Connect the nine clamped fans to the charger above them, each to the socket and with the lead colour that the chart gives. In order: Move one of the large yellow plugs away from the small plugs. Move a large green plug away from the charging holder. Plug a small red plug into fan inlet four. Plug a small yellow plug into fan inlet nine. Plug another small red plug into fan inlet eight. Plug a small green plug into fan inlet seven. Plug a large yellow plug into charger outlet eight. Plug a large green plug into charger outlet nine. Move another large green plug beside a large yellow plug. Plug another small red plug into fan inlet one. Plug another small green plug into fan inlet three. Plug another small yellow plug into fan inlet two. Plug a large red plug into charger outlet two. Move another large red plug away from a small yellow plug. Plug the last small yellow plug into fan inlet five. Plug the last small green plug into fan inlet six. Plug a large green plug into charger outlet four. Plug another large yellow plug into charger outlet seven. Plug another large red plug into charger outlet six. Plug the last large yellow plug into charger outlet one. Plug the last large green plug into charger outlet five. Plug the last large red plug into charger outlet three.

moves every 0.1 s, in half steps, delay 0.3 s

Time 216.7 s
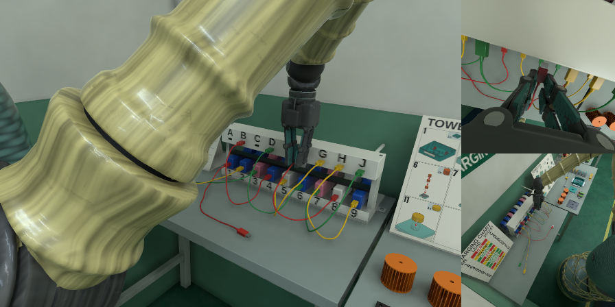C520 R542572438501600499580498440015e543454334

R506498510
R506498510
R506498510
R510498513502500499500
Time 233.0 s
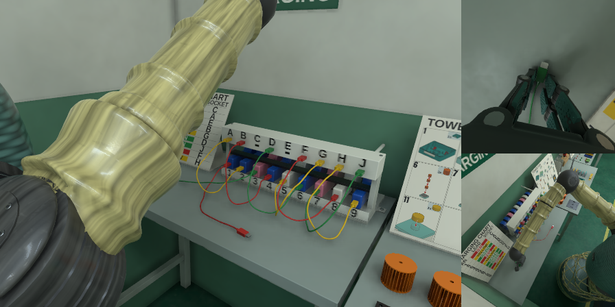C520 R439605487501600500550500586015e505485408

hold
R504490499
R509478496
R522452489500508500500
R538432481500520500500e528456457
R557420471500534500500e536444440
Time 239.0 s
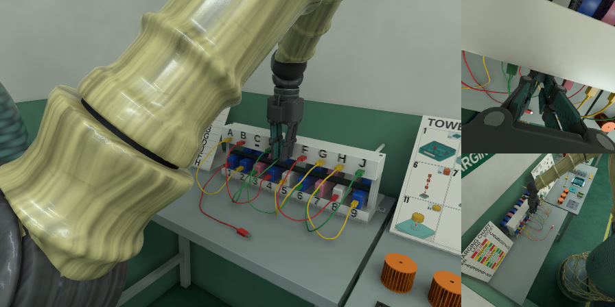C520 R535572449501600499580498440015e536453346

R497496499
R493488494
R487478484500504500500
R480470476500512500500
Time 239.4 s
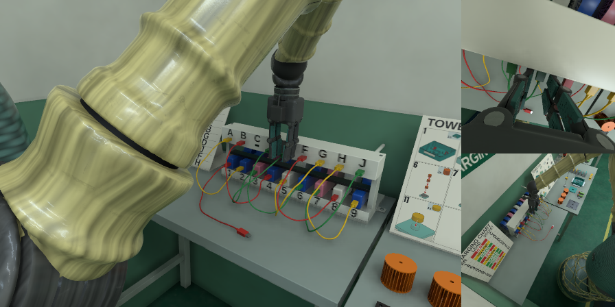C520 R535572449501600499580498440028e536453346

R474474467500528500500
R468484463500544500500e459462478
R466492462500556500500e450460483
R467500461500562500500e442458491
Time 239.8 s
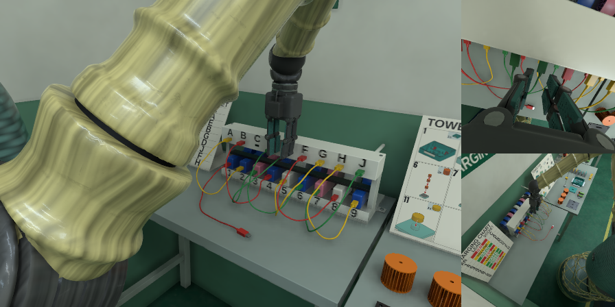C520 R532568446501600499577499437028e533449342

R467504461500564500500e438460495
R466506462498564501500
R467506461498564501500
R467508461500564500500
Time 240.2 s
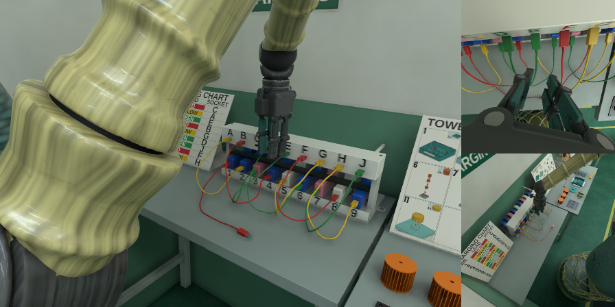C520 R526566437502600500547499412028e522440338

R467512461500564500500e431470500
R467516461500564500500
R467528461500562500503
R465544460500558500500
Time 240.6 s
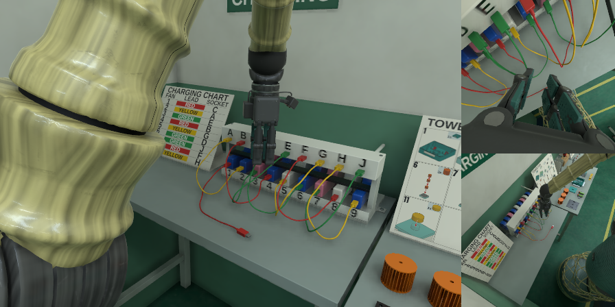C520 R518568429501600499500499400028e507432338

R462566459500554500500
R464590458501550502500e462510560
R471596464501540502500e482522569
R478590472500530500500e491528570
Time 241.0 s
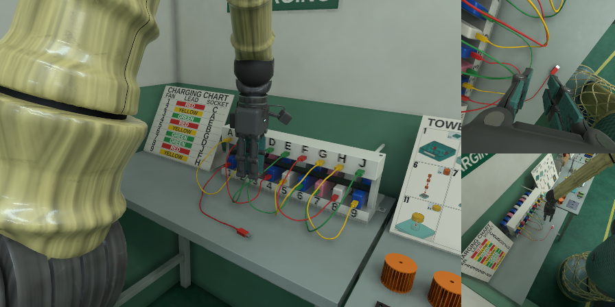C520 R511574421501600499455500411031e491428342

R486570480500518500500
R492544490
R497522499500502500500
hold
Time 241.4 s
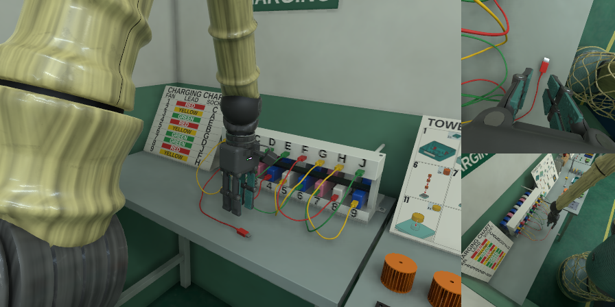C520 R505594413501600499430500429031e485432356

hold
R500498500
hold
hold
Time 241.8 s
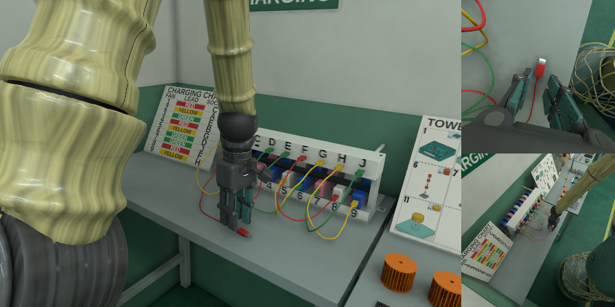C520 R504600412501600499427500432031e486435362

hold
R502508499500494500496
R506518498500488500500
R504522499
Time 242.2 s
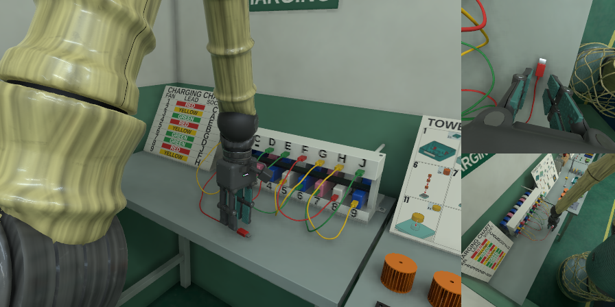C520 R504600412501600499427500432031e486435362

R502520499
R500514500
R498508501
hold
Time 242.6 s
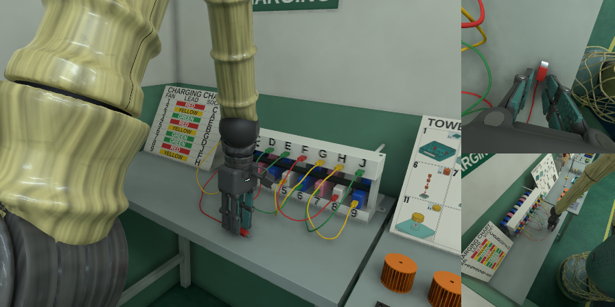C520 R505604412500600499431500428027e488436364

R500502500500500500490
R500502500500500500482
hold
hold
hold
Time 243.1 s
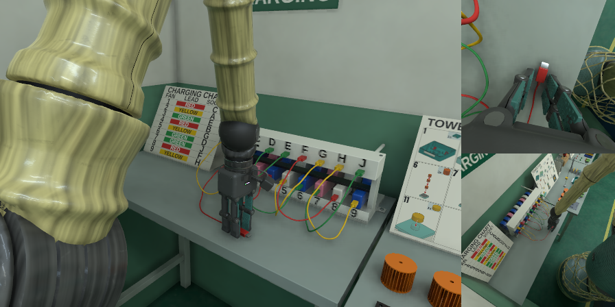C520 R505605412500600499431500428027e489437366

hold
R498490505
R496476510500496500500
R495454519500486500500
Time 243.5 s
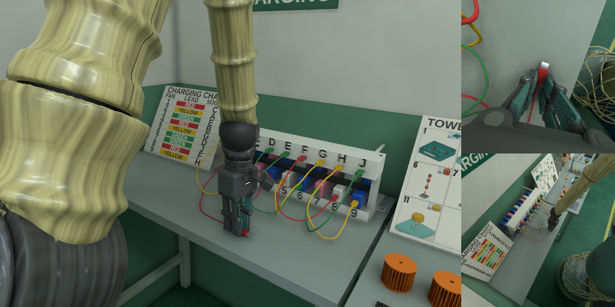C520 R505605412501600499431500428015e489437366

R496438527500474500500e505476453
R497430531498456501500e520478442
R500428532498442501500e536482438
R503430535500434500500
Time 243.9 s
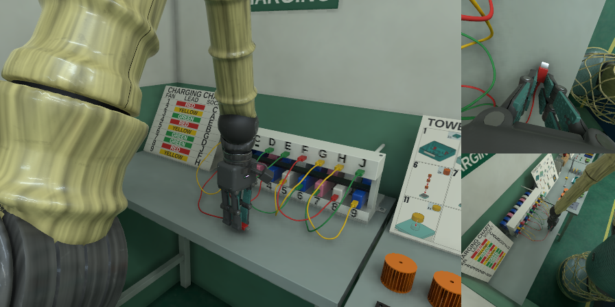C520 R504600414501600499434500425015e487435362

R505432539500428500500
R506442547500428500500
R506454558498430501500e569520483
R508466568498430501500e574532503
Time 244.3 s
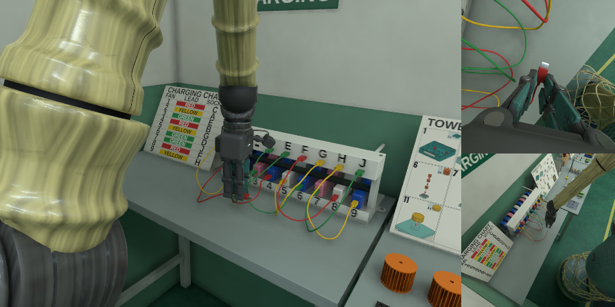C520 R504583422501600499476499403015e496431347

R508472574500428500500e571538515
R506478575500430500500
R506480575500430500500
R510486574501436502500
